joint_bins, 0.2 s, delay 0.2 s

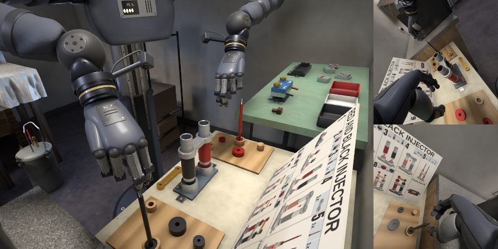R joints 85 47 -109 103 44 -51 72, 580 -199 224, 0 0 -100, 100 8 0, 21, tips 15 29 124, 24 65 126, 6 64 125, -10 40 66, -22 39 60. L joints 81 61 -110 131 46 -41 29, 396 147 223, 5 6 -100, -55 83 2, 40, tips 15 -19 124, 23 -74 125, 6 -74 125, -10 -40 66, -22 -39 60. Torso joints 838. Base. Camera 883 -253 475, -78 41 -47, 49 87 -6

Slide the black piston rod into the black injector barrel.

128 128 128 128 128 128 128 56 128 128 128 128 128 128 128 128 128 128 128 128 128 128 128 141 135 117 116 209 127 22 105 128 128 128 128 128 128 128 128 128 128 128 128 128 128 128 127 128 128 128
